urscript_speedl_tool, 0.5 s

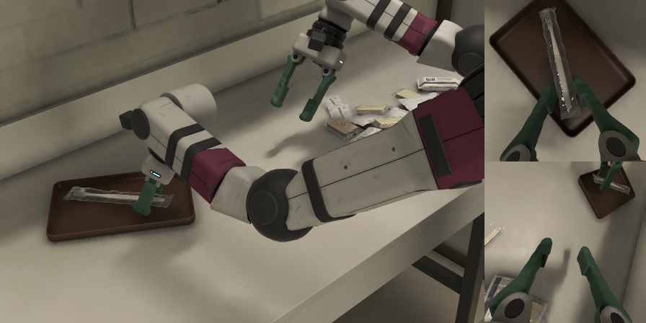R 66 552 1046, -47 81 -36, -78 -19 59, 46. L -183 628 892, -41 88 24, 32 -11 94, 31. Camera 663, -2 54 84, 100 5 0

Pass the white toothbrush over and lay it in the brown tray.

speedl(in_tool([0.000, 0.000, 0.000, 0.00, 0.00, 0.00]), a=5) # right
rq_move(138) # right
speedl(in_tool([-0.006, -0.001, 0.010, 0.00, 0.00, 0.00]), a=5) # left
rq_move(138) # left
